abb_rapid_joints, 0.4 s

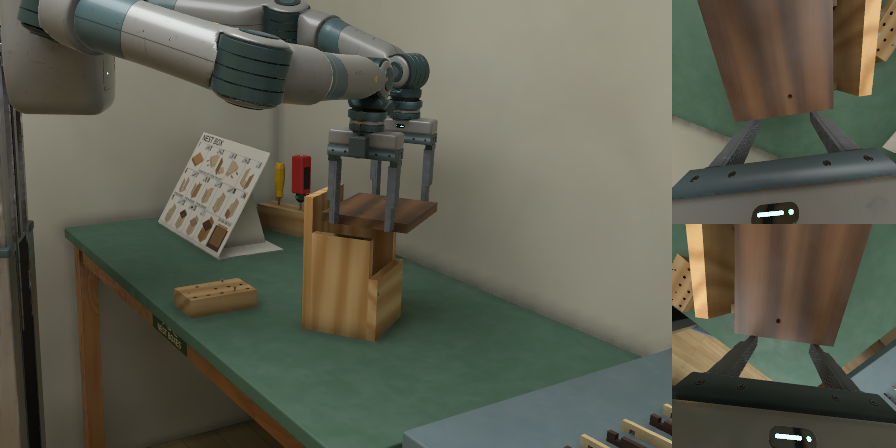R joints 75 47 -84 102 79 -88 -4, 599 -277 246, -2 -1 -100, 85 -52 -1, 96. L joints 89 -7 -110 48 102 -75 -67, 716 -86 248, 0 2 -100, -85 52 1, 95. Torso joints 880. Base. Camera 325 -1676 599, 16 96 -25, 99 -15 3
T_ROB_R: MoveAbsJ [74.6,46.5,-84.3,101.6,78.9,-87.8,-3.8], vmax, fine, tool0;
T_ROB_R: g_MoveTo 96.3;
T_ROB_L: MoveAbsJ [88.7,-7.2,-110.2,48.0,102.0,-75.1,-67.5], vmax, fine, tool0;
T_ROB_L: g_MoveTo 94.7;
Set_torso [880.0];
Set_base [0.0,0.0,0.0];

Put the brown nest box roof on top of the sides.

T_ROB_R: MoveAbsJ [72.3,46.2,-84.8,103.2,76.7,-85.3,-1.2], vmax, fine, tool0;
T_ROB_R: g_MoveTo 96.2;
T_ROB_L: MoveAbsJ [88.1,-5.5,-112.2,53.4,101.9,-71.3,-64.3], vmax, fine, tool0;
T_ROB_L: g_MoveTo 94.8;
Set_base [0.0,-0.1,0.0];
